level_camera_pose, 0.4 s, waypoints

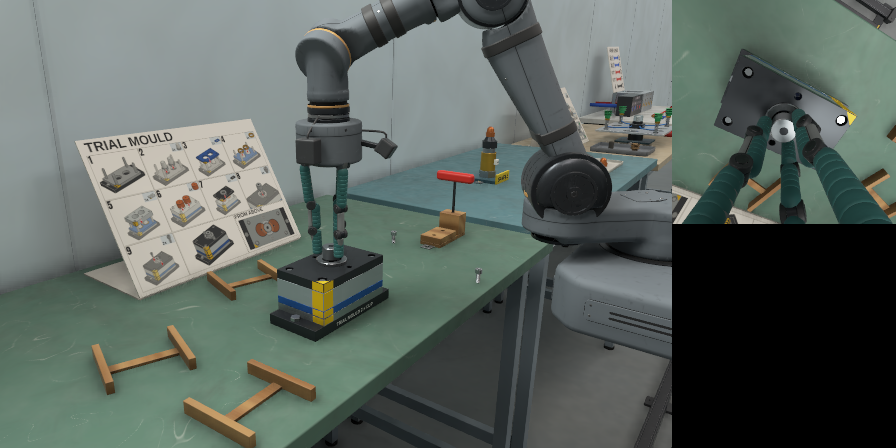R -9 295 832, 1 100 1, 52 0 -85, 29. Base. Camera 411, 0 30 95, 100 1 0
R498574458501600501552500415029 B500500500

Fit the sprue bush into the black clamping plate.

R498576458501600501552500415023
